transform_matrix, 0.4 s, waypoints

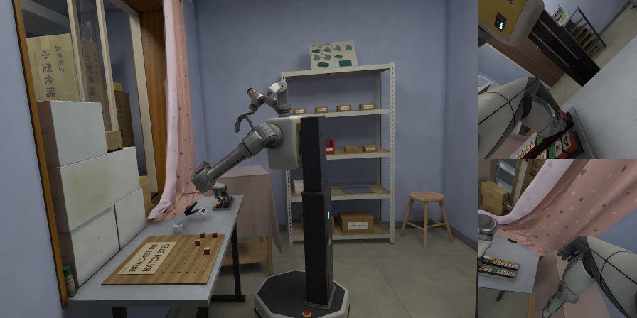R 407 -242 483, 0 0 -100, 100 0 0, 104, tips 9 -10 133, 25 112 135, 7 113 135, -11 113 131. L 454 34 55, -16 -27 -95, 93 29 -23, 7, tips 16 -34 134, 16 -68 135, 7 -48 68, -11 -46 60. Base. Camera -474 1725 598, 43 -89 -14, -90 -42 -7
right matrix: 0.000 1.000 -0.002 0.407 1.000 0.000 0.000 -0.242 0.000 -0.002 -1.000 0.483; gripper: 0.104; thumb: 0.009 -0.010 0.133; index: 0.025 0.112 0.135; middle: 0.007 0.113 0.135; ring: -0.011 0.113 0.131
left matrix: -0.339 0.928 -0.155 0.454 0.918 0.289 -0.273 0.034 -0.208 -0.235 -0.949 0.055; gripper: 0.007; thumb: 0.016 -0.034 0.134; index: 0.016 -0.068 0.135; middle: 0.007 -0.048 0.068; ring: -0.011 -0.046 0.060
base: 0.000 0.000 0.000

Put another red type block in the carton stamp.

right matrix: 0.000 1.000 -0.002 0.407 1.000 0.000 -0.001 -0.242 -0.001 -0.002 -1.000 0.483
left matrix: -0.337 0.929 -0.150 0.456 0.920 0.292 -0.262 0.038 -0.200 -0.226 -0.953 0.051; gripper: 0.000; thumb: 0.016 -0.054 0.127; index: 0.019 -0.048 0.128; middle: 0.007 -0.048 0.067; ring: -0.011 -0.045 0.061
